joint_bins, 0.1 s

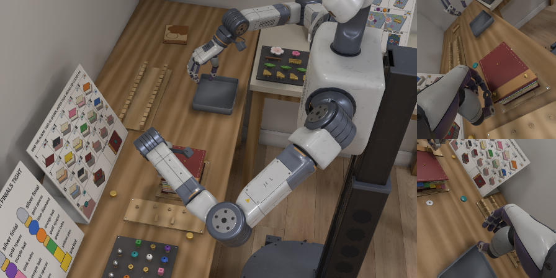R joints 25 70 -30 128 63 -63 18, 456 -263 172, 0 0 -100, 87 50 0, 31, tips 15 24 124, 21 70 126, 4 70 125, -12 70 121, -27 72 109. L joints 46 39 -52 95 85 -73 -50, 507 122 91, 1 0 -100, 0 100 0, 8, tips 18 -31 107, 18 -62 109, 6 -45 63, -10 -43 56, -22 -41 51. Torso joints 734. Base. Camera 230 1342 1325, 9 -75 -66, -98 -17 6

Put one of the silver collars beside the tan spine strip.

128 128 128 128 128 128 128 81 128 128 128 128 128 128 128 128 128 128 128 128 128 128 128 127 129 128 130 128 129 128 0 128 128 128 128 128 128 128 128 128 128 128 128 128 128 128 128 128 128 128
